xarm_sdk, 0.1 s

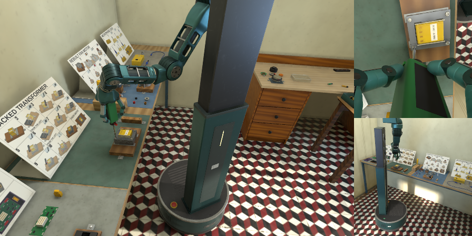R 53 475 991, -2 0 -100, -93 -37 2, 38, tips 0 -22 151, 26 15 151, -26 15 151. Base. Camera -741 539 1573, 71 -36 -61, -42 -91 4
arm.set_servo_cartesian([53.5, 475.0, 990.8, 179.1, 0.6, -68.0])
arm.set_gripper_position(217)
arm.move_thumb(0.0, -21.9, 151.1)
arm.move_index(26.0, 15.0, 150.9)
arm.move_middle(-25.7, 14.8, 151.1)
base.move(0.0, 0.0, 0.0)

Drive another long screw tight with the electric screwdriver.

arm.set_servo_cartesian([53.5, 473.2, 985.0, 178.9, 0.3, -69.2])
arm.set_gripper_position(132)
arm.move_thumb(0.0, -2.9, 142.2)
arm.move_index(-8.1, -6.0, 128.2)
arm.move_middle(8.2, -6.1, 128.2)
base.move(0.1, 0.0, 0.0)
